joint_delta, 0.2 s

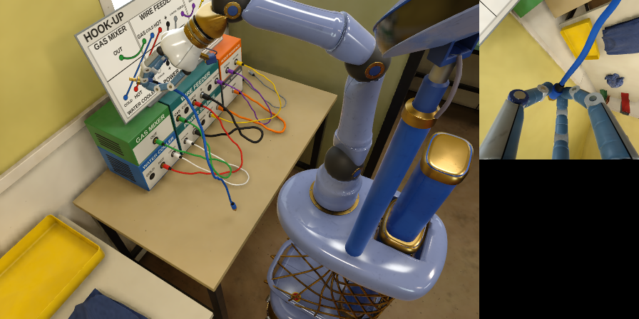R joints -64 -5 -27 74 -4 61 -88, 470 272 1461, 63 43 -65, -57 83 0, 9, tips 0 -19 149, 6 7 146, -4 8 146. Torso joints 576. Base. Camera -34 684 1911, 36 -54 -76, -85 -52 -4

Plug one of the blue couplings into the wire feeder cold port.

R525579470441573487460533t500538477i466471458m532475464 B500500500
